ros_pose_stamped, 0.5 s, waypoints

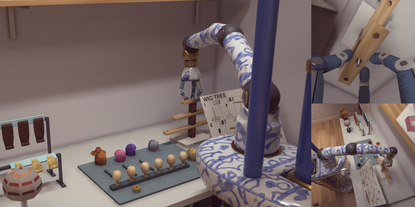R 633 -210 204, -5 -3 -100, 99 8 -6, 27, tips 0 -27 147, 15 12 145, -15 12 145. Base. Camera -736 963 747, 78 -55 -30, -58 -82 1
pose: {position: {x: 0.6327, y: -0.2101, z: 0.2040}, orientation: {x: -0.676, y: -0.736, z: 0.028, w: 0.011}}
gripper: {position: 0.0273}
thumb: {thumb_x: 0.0000, thumb_y: -0.0267, thumb_z: 0.1470}
index: {index_x: 0.0152, index_y: 0.0117, index_z: 0.1453}
middle: {middle_x: -0.0151, middle_y: 0.0117, middle_z: 0.1453}
base: {forward: 0.0000, left: 0.0000, turn_left: 0.000}

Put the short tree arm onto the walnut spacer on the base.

pose: {position: {x: 0.6325, y: -0.2100, z: 0.2041}, orientation: {x: -0.676, y: -0.736, z: 0.028, w: 0.012}}
gripper: {position: 0.0481}
thumb: {thumb_x: 0.0000, thumb_y: -0.0360, thumb_z: 0.1473}
index: {index_x: 0.0278, index_y: 0.0172, index_z: 0.1464}
middle: {middle_x: -0.0277, middle_y: 0.0170, middle_z: 0.1465}
base: {forward: -0.0002, left: 0.0000, turn_left: 0.000}
